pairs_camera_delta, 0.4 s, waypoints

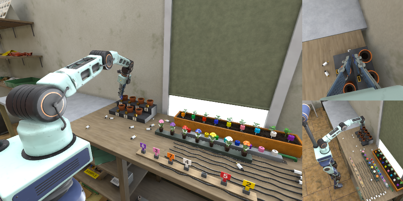R -256 -59 1203, -31 75 58, 48 -40 78, 16. Base. Camera 516, -1 -94 -35

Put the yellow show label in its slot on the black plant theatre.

position x=+40 y=-1 z=-56 rotation rx=-0.8 ry=-0.2 rz=+0.4 | base forward=+0 left=+0 turn_left=+0.0
